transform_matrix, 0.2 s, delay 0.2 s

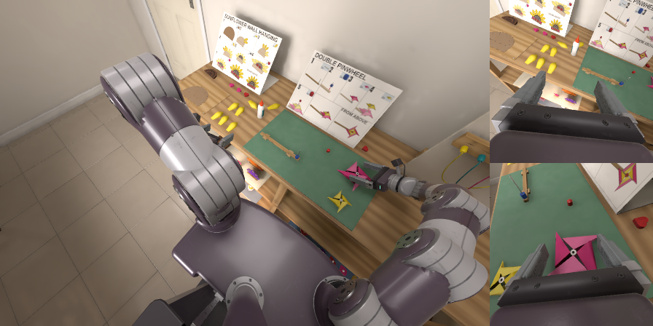R 591 -140 51, 20 78 -59, 97 -25 1, 94. L 288 390 223, 86 12 -50, 16 -99 4, 94. Base. Camera -6 39 795, 38 29 -88, 61 -79 0
right matrix: 0.141 0.969 0.203 0.591 0.570 -0.247 0.783 -0.140 0.809 0.006 -0.587 0.051; gripper: 0.094
left matrix: 0.487 0.163 0.858 0.288 0.117 -0.986 0.120 0.390 0.866 0.042 -0.499 0.223; gripper: 0.094
base: 0.000 0.000 0.000

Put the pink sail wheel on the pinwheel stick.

right matrix: 0.136 0.969 0.207 0.594 0.574 -0.247 0.781 -0.144 0.808 0.012 -0.590 0.049
left matrix: 0.485 0.163 0.859 0.288 0.118 -0.986 0.120 0.390 0.866 0.043 -0.498 0.222
